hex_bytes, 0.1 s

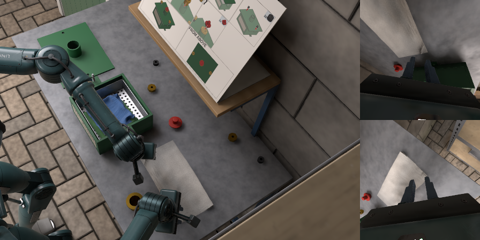R 60 1101 371, 32 92 22, -12 27 -96, 26. L -53 1103 570, 15 91 39, -99 12 9, 26. Base. Camera 1173, 5 84 53, 100 -6 0

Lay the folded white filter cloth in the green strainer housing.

8167F57A9800800800C477E67FC79D800800800C30800800800
